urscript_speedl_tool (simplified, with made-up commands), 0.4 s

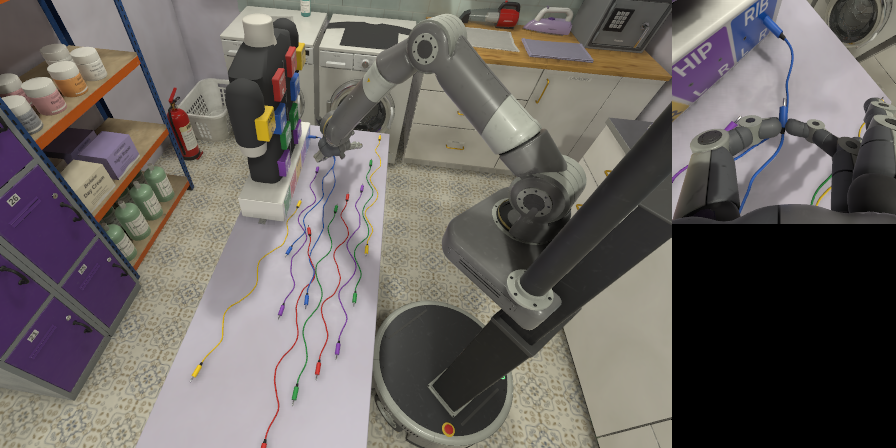R 13 832 1065, -4 81 59, 85 -29 45, 4, tips 0 -16 158, 30 109 169, 0 12 161, -30 109 169. Base. Camera 887, 3 76 64, 100 -3 0

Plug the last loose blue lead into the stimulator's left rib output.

speedl(in_tool([0.061, 0.011, 0.035, 0.34, 0.30, -0.72]), a=5)
rq_move(255)
set_thumb([0.000, 0.005, -0.004])
set_index([0.000, 0.000, 0.000])
set_middle([0.000, -0.006, -0.005])
set_ring([0.000, -0.005, 0.003])
set_base([0.000, 0.000, 0.000])
